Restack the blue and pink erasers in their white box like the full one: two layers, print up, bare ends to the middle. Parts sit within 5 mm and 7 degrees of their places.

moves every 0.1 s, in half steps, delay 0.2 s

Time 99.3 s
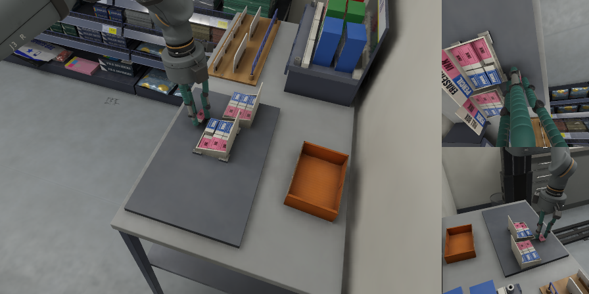C551 R491649398518598493402517486030e453542363

R500500500500500500496
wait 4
R501474499499492501500
R502450496497480503500
R502454487493450507500
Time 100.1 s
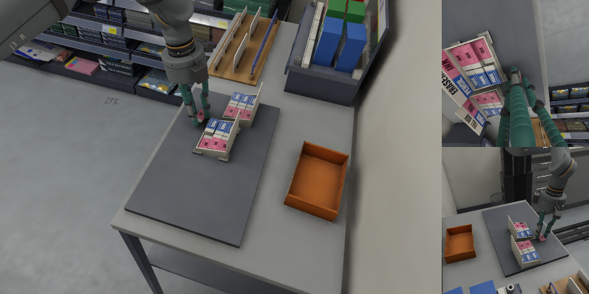C551 R491649398518598493402517486029e453542363

R504474480488422511500
R508490479487408512500
R509498481487404512500
R508502479488402514500
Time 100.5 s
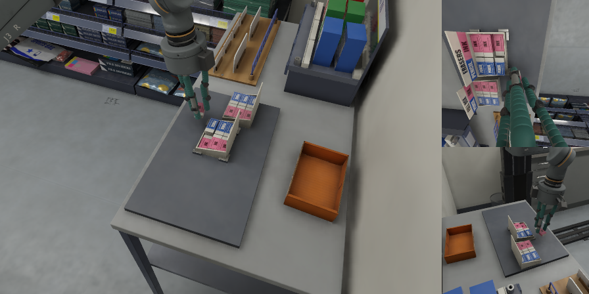C551 R492641396516598494413511452029e454534360

R506500478490402512500
R506500478491402511500
R505500479492402512500
R506500478494402511500
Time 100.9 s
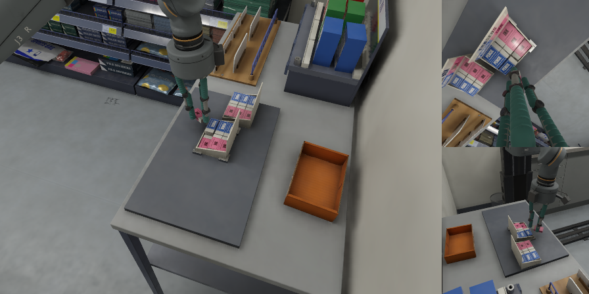C551 R493641391511599495468499405029e459532356

R508500479494402511500
R508500479495400510500
R505500479497400511500
R505500479498402510500
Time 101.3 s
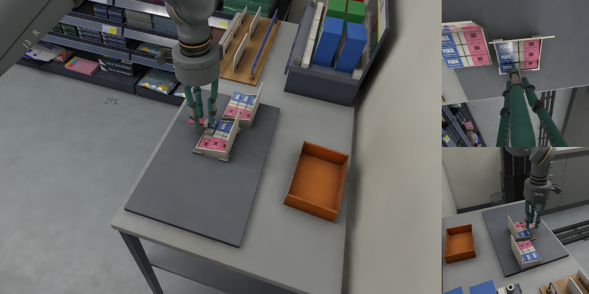C551 R495641386507600496541494409029e464530352

R506500478498402510500
R506500478500404508500
R506500480501410507500
R505500485501428507500
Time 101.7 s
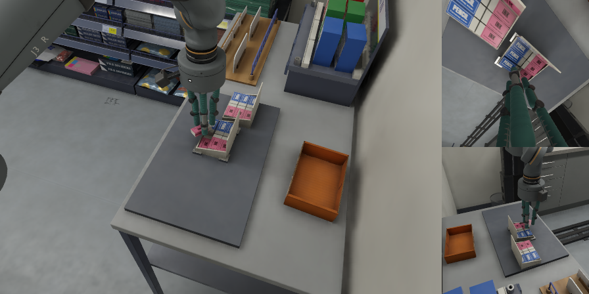C551 R496641381502600498592497461029e468529347

R503500489500448506500
R502500496500472503500
hold
R500500500500498500500
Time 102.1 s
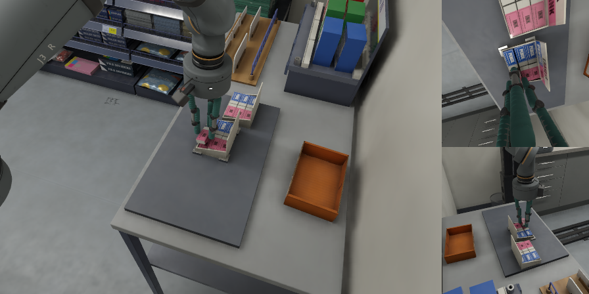C551 R497641378499600498599502515029e471528344

hold
hold
hold
hold
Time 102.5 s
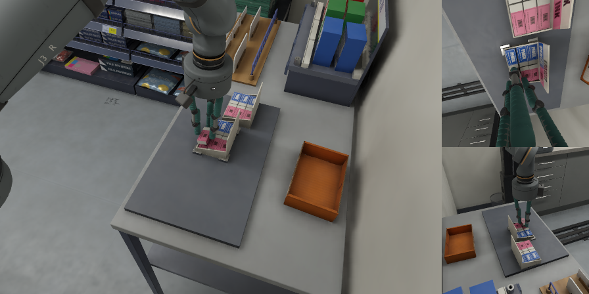C551 R497641378499600498598502520029e471529344

R500504500
R501510499
R501516501
R503516503
R501510504
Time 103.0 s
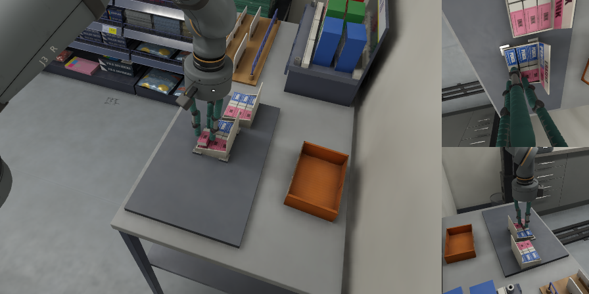C551 R497642378498600498598502520029e472529344

R500504500500500500510
R500502500500500500507
hold
R500500500
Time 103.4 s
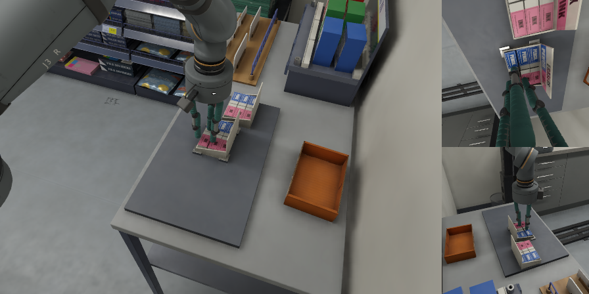C551 R497644378498600498598502520034e472531345

R500498500
R500492500
R500484500
hold
hold
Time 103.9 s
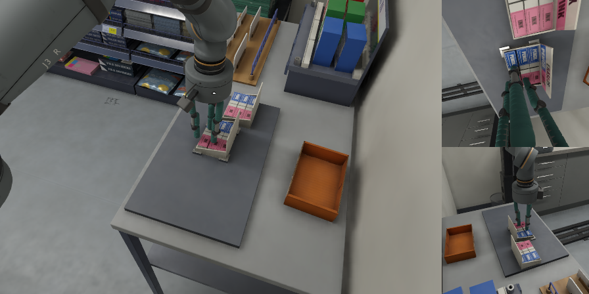C551 R498643378498600498598502520037e472531345

R500500500
hold
R500496500
R500478500
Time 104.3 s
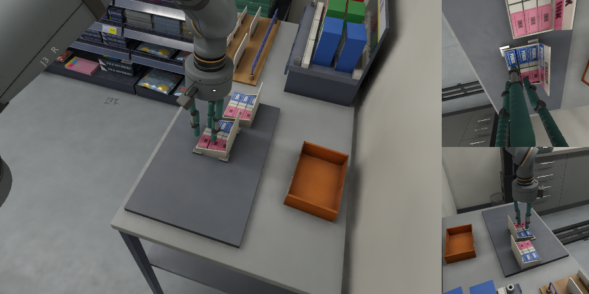C551 R498642378498600498598502520037e472530344

R497454503501500499540
R491430505501500499540
R486414508500500500540
R481410512500500500540
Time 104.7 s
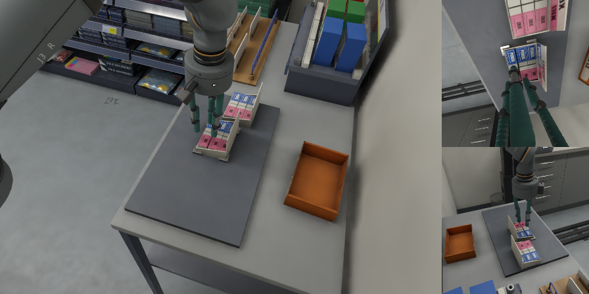C551 R497637378499600499598501520038e470526343

R481414515501500499540
R483432511501500499540
R487452507500500500540
R493476504499500501540
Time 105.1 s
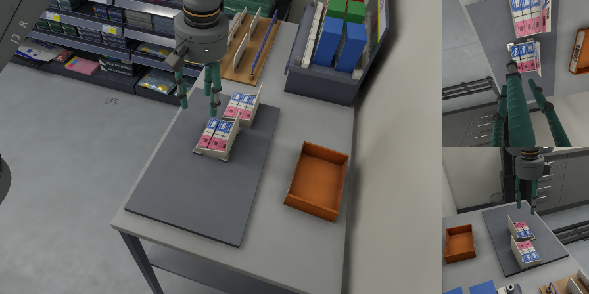C551 R494618381500600500598500520070e464515339

R500494503500500500540
R503502500500500500500
hold
hold
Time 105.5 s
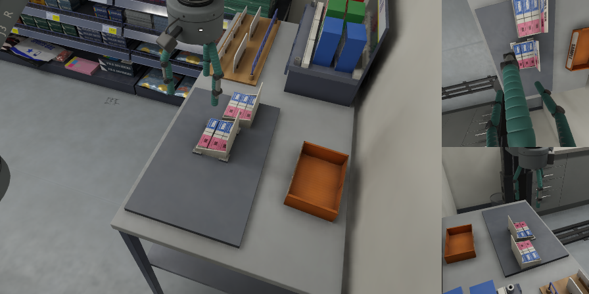C551 R492611382500600500598500520106e462512338

hold
hold
hold
hold
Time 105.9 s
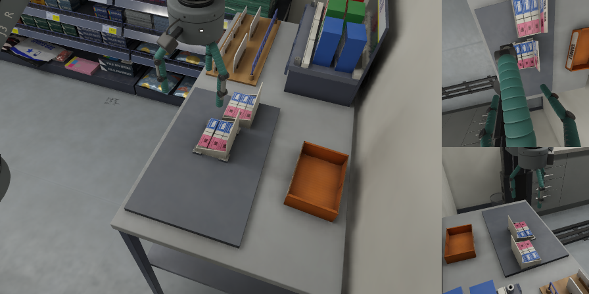C551 R492611382500600500598500520128e462512338

hold
hold
hold
hold
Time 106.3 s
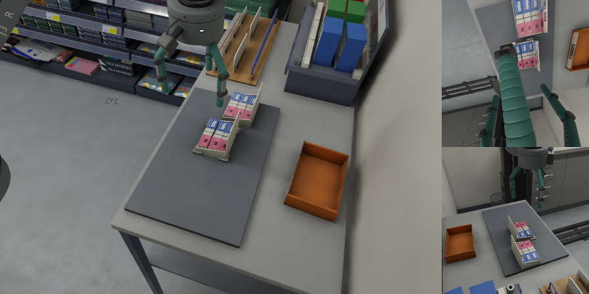C551 R492611382500600500598500520128e462512338

hold
hold
hold
hold
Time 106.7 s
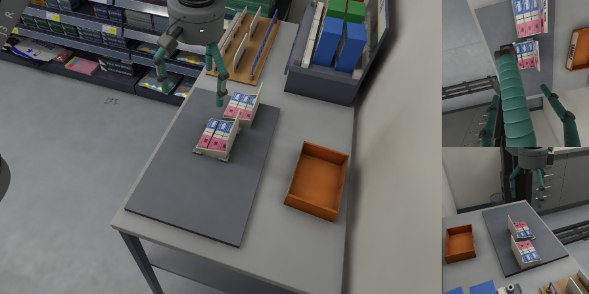C551 R492611382500600500598500520128e462512338

done
